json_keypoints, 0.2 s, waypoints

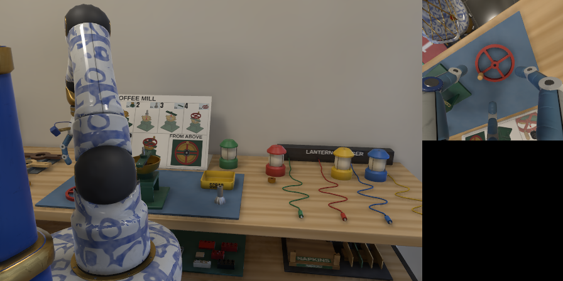R 362 412 120, -2 0 -100, 62 78 -1, 93, tips 0 -58 147, 46 26 147, -46 26 147. Base. Camera -398 -445 503, 85 45 -28, 47 -88 0
{"arm": {"points": [364.9, 411.5, 240.0, 327.2, 367.9, 120.6, 397.6, 456.1, 119.5], "thumb": [0.0, -58.0, 147.0], "index": [45.6, 26.0, 146.6], "middle": [-45.6, 26.5, 146.8]}, "base": [0.0, 0.0, 0.000]}

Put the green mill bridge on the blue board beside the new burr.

{"arm": {"points": [374.3, 389.7, 283.4, 337.6, 355.3, 164.7, 402.8, 423.1, 162.2], "thumb": [0.0, -50.4, 147.0], "index": [34.7, 20.1, 146.6], "middle": [-35.6, 20.5, 146.8]}}
